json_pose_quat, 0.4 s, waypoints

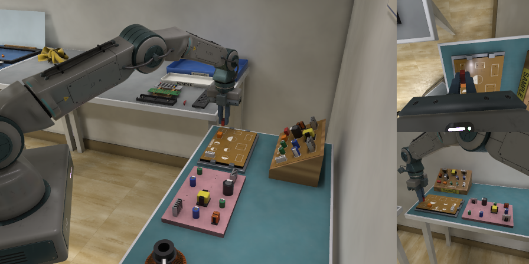R 679 334 69, 0 -1 -100, 81 -59 0, 11. Camera 307 -650 616, 24 84 -49, 96 -28 -2
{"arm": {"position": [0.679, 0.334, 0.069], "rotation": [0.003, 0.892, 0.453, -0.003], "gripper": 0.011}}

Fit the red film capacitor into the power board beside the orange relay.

{"arm": {"position": [0.682, 0.336, 0.067], "rotation": [0.002, 0.892, 0.452, 0.001], "gripper": 0.000}}
